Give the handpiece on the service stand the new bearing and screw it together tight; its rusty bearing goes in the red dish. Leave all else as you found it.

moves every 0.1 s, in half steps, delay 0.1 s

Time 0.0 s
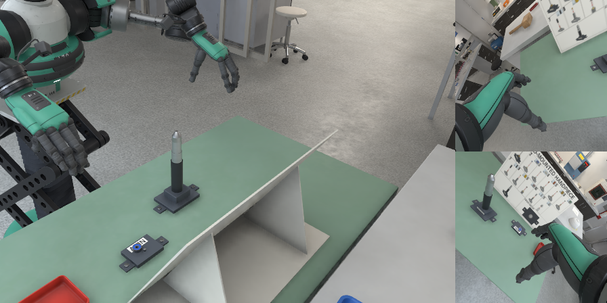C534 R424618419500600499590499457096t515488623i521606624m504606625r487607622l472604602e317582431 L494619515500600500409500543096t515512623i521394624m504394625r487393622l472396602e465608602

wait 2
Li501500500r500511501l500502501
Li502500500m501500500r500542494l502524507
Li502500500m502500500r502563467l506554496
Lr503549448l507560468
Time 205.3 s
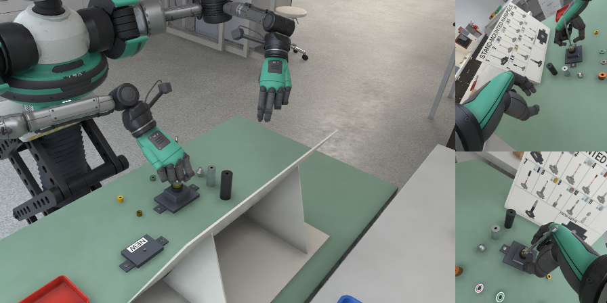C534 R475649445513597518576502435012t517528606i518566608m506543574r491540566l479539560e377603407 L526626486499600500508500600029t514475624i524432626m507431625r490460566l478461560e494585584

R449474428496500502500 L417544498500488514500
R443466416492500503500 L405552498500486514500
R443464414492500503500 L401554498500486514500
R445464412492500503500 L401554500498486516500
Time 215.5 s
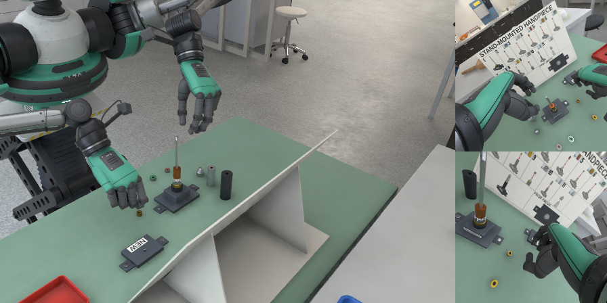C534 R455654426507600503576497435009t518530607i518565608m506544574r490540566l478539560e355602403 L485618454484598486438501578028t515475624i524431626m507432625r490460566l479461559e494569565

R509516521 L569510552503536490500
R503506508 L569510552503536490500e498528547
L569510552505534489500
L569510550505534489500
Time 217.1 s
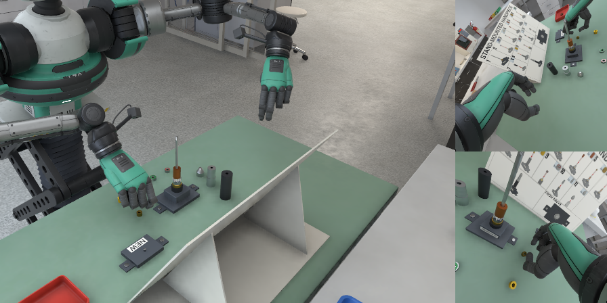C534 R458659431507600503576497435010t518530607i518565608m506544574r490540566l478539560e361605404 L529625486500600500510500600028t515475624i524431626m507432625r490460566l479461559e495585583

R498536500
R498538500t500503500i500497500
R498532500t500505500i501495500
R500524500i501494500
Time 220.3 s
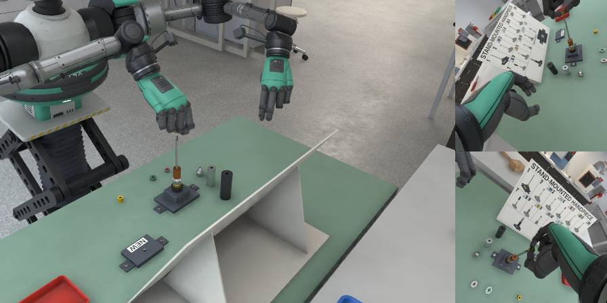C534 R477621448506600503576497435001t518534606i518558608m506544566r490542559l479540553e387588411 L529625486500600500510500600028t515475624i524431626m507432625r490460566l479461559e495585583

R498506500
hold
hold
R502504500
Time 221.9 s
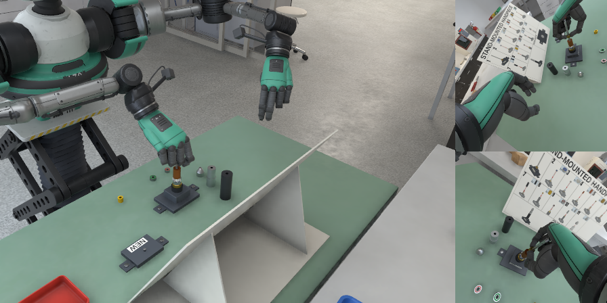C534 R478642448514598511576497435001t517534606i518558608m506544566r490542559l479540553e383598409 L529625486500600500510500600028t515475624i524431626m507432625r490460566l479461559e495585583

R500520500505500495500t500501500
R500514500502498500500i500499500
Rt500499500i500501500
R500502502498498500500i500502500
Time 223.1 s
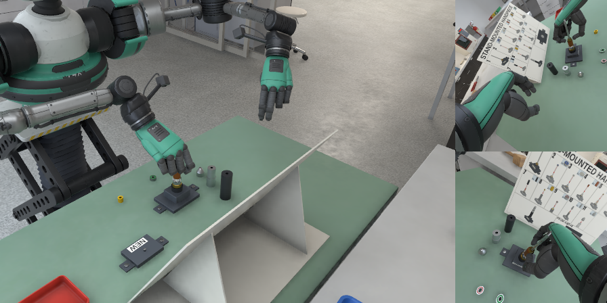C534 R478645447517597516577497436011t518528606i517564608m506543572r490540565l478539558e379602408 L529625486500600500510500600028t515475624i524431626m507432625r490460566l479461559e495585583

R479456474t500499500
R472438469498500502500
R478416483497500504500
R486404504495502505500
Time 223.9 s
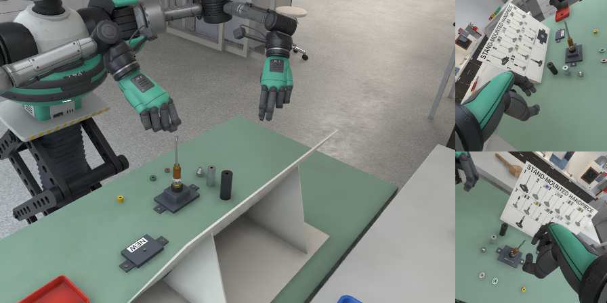C534 R467619453513599510576496435012t518528607i517566607m506543574r490540566l479539559e379588408 L529625486500600500510500600028t515475624i524431626m507432625r490460566l479461559e495585583

R469566558495500505500
R481590539495500505500
R487602524497500504500
R490606517497500504500
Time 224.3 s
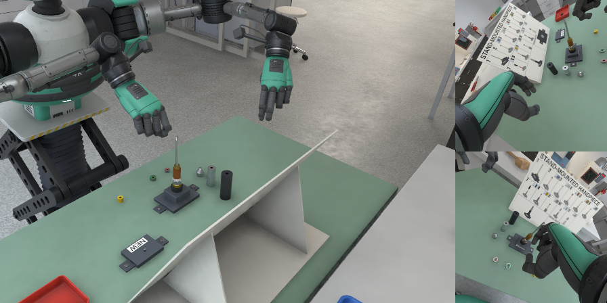C534 R462636462510599506576496435012t518528607i517566607m506543574r490540566l479539559e384594409 L529625486500600500510500600028t515475624i524431626m507432625r490460566l479461559e495585583

R490602515497502504500
R492594515496502502500
R493572511496500502500
R495546507
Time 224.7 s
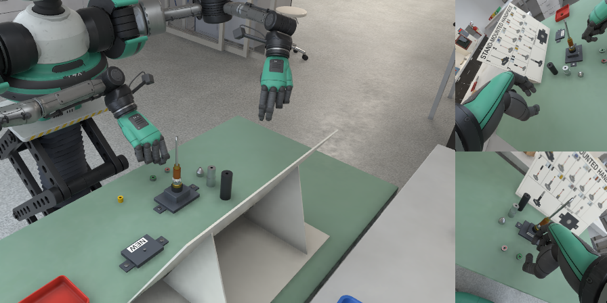C534 R460655465508600504576497435012t518528607i517566607m506543574r490540566l479539559e387601411 L529625486500600500510500600028t515475624i524431626m507432625r490460566l479461559e495585583

R499520504
hold
R498500500
hold
R500502500
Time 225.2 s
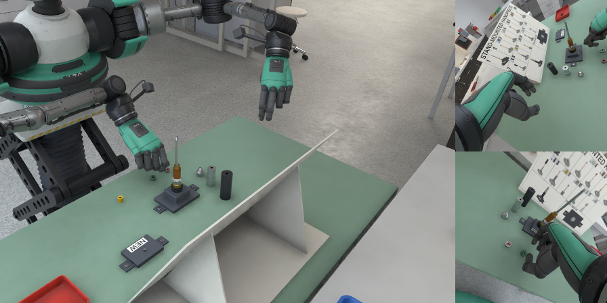C534 R460659466507600503576497435012t518528607i517566607m506543574r490540566l479539559e388603411 L529625486500600500510500600028t515475624i524431626m507432625r490460566l479461559e495585583

R500512500
R500524500
R500534498
R500536498t500503500i500498501
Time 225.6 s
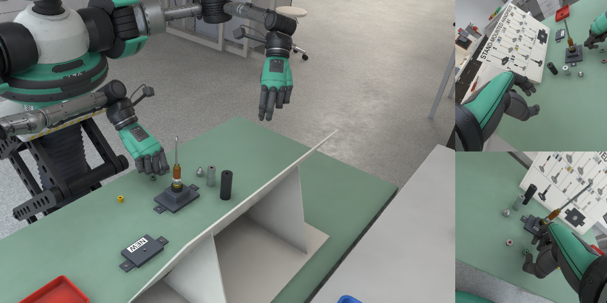C534 R460662466507600503576497435012t518528607i517566607m506543574r490540566l479539559e388604411 L529625486500600500510500600028t515475624i524431626m507432625r490460566l479461559e495585583

R500532500t500505500i500495501
R500524500
Ri501494500
Ri501494500
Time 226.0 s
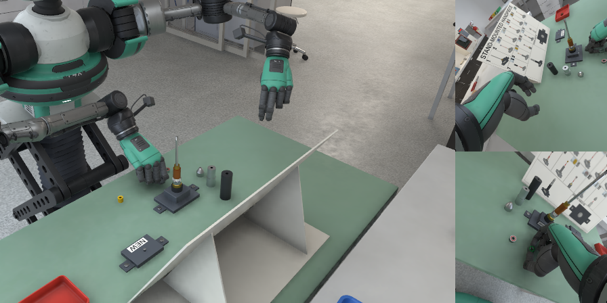C534 R460669465507600503576497435006t518532606i518562608m506543574r490540566l479539559e388608412 L529625486500600500510500600028t515475624i524431626m507432625r490460566l479461559e495585583

R498502502t500498499i500498498
Rt500500499i500498498m500500498r500500497l500500498
Rt500501498m500500497
R500500500t501503499i501497499m500500497r500500497l500500497
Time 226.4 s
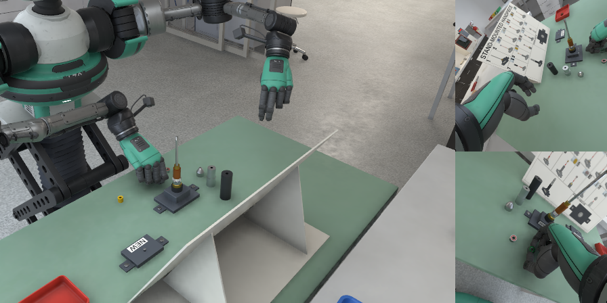C534 R460669466507600503576497435006t517531605i518560608m506543572r491540564l479539558e388608412 L529625486500600500510500600028t515475624i524431626m507432625r490460566l479461559e495585583

Rm500500497r500500497
Rt500502500m500500497l500500498
Ri500497499m500500497r499501498l500501498
Rm500500497r499501498
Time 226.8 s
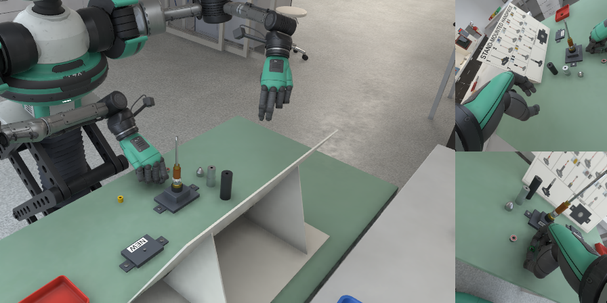C534 R460669466507600503576497435005t518532606i519560608m506544569r491540561l479539556e388608412 L529625486500600500510500600028t515475624i524431626m507432625r490460566l479461559e495585583

hold
hold
R500484500
R500466500
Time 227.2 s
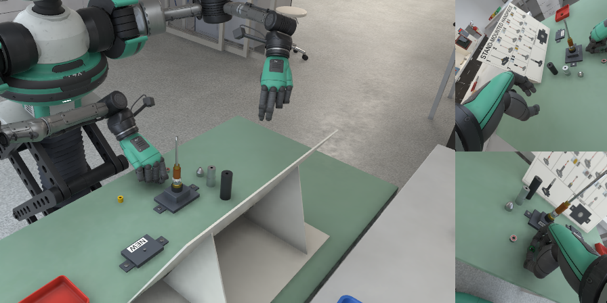C534 R460668466507600503576497435004t518533606i518560608m506544566r490541560l478540554e388607412 L529625486500600500510500600028t515475624i524431626m507432625r490460566l479461559e495585583

R502436500
R502412498
R502398498
R502394498
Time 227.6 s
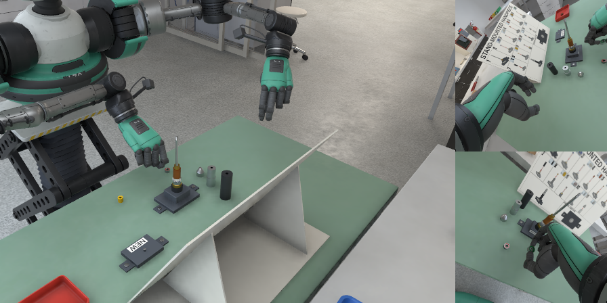C534 R460654465507600503576497435004t518533606i518560608m506544566r490541560l478540554e388602411 L529625486500600500510500600028t515475624i524431626m507432625r490460566l479461559e495585583

R502392498
R505394495
R516398486
R529408474
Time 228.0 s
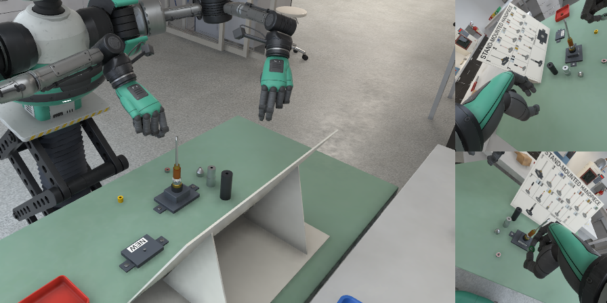C534 R462628464507600503576497435004t518533606i518560608m506544566r490541560l478540554e387589411 L529625486500600500510500600028t515475624i524431626m507432625r490460566l479461559e495585583

R547436454
R563466436
R561490436
R550504447
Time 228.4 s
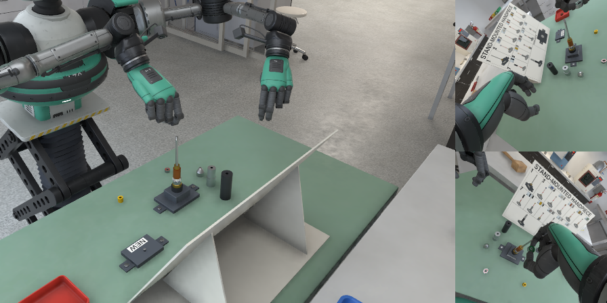C534 R472619453507600503576497435004t518533606i518560608m506544566r490541560l478540554e387586411 L529625486500600500510500600028t515475624i524431626m507432625r490460566l479461559e495585583

R530516468
R513520488
R502514498
hold
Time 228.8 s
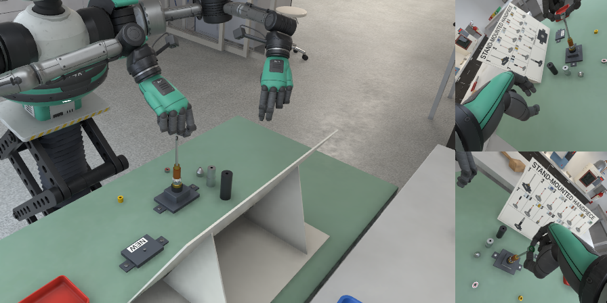C534 R477622448507600503576497435004t518533606i518560608m506544566r490541560l478540554e387588411 L529625486500600500510500600028t515475624i524431626m507432625r490460566l479461559e495585583

hold
hold
R498504500t500503498i501495498m500501499r500501498l500501498
R498508498500502500500m500501498
R498508498500514500500t500504498i501494498m500501498r500501498l500501498
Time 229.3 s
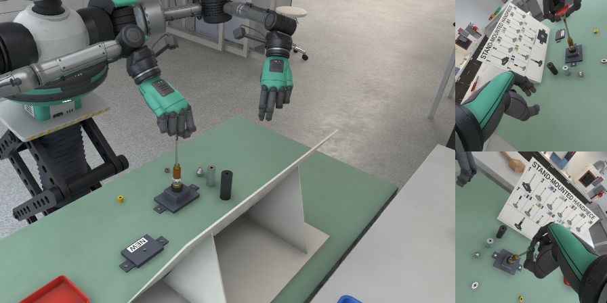C534 R477623448507600503576497435004t518533606i518560608m506544566r490541559l478541554e387588411 L529625486500600500510500600028t515475624i524431626m507432625r490460566l479461559e495585583

R500508500500522500500m500501498r500501498l500501498
R500506500498506500500
R500504500498484500500
R500504500500482500500
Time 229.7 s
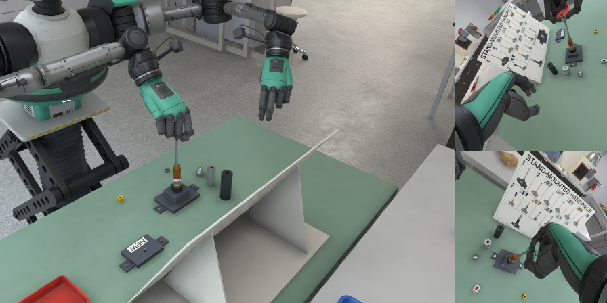C534 R477624447507600502572496431005t518533606i518560608m506545563r490543556l478542551e388588411 L529625486500600500510500600028t515475624i524431626m507432625r490460566l479461559e495585583

hold
R500502500
hold
Rt500503499i501495498
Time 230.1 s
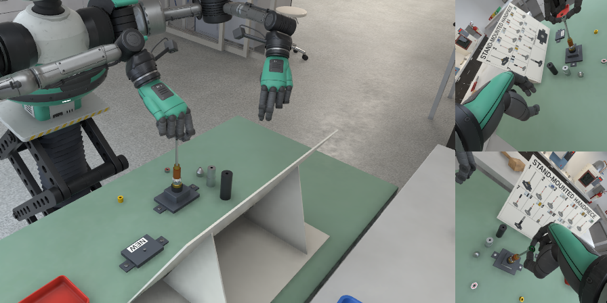C534 R477624447507600503576496435005t518533606i518560608m506545563r490543556l478542551e387589411 L529625486500600500510500600028t515475624i524431626m507432625r490460566l479461559e495585583

Rt500501500i500498500
R500500500t500499500i500501500
Rt500498500
Rt500498500i500502499
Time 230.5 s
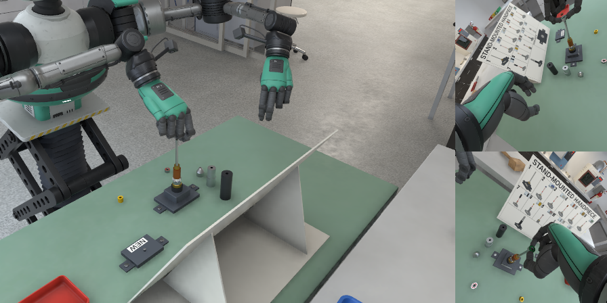C534 R477624447507600503576496435006t518532606i518561609m506545563r490543556l478542551e387589411 L529625486500600500510500600028t515475624i524431626m507432625r490460566l479461559e495585583

Rt500497500i500502500
Rt500496500i500504500
Rt500497500i500504500m500499502r500499502l500499501
Rt499499500i499503500m500499505l501498503
Rm500500506r500498506l501498506
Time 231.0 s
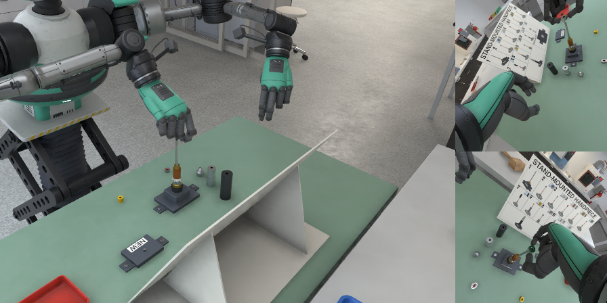C534 R477624447507600503576496435013t518527606i518566608m506545564r490542557l478541552e387589411 L529625486500600500510500600028t515475624i524431626m507432625r490460566l479461559e495585583

Rm500500506r500499504l500499504
R500498500m500499505l500500502
R500490500502500502500m500499504r500500502l500500502
R500484500505500505500
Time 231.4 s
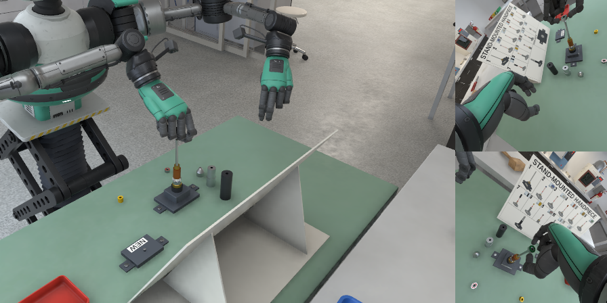C534 R477624447507600503576497435013t517528606i517567608m506544572r490541562l478540556e387588411 L529625486500600500510500600028t515475624i524431626m507432625r490460566l479461559e495585583

R500480502505500505500r500500502
R500482502505500505500t500503500i500497499m500500501r500500503l501499502
R500488500502498504500t501505500i501494499
hold
